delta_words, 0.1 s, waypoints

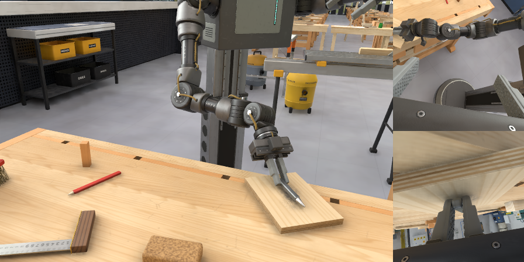R 240 452 754, 21 62 -75, 96 0 27, 13. L 456 20 1069, -77 63 -10, -31 -23 92, 110. Camera 485, 1 38 92, 100 -2 0

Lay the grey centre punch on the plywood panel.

R down 3 tipaway 0 open 25 L down 1 near 1 tipaway 0
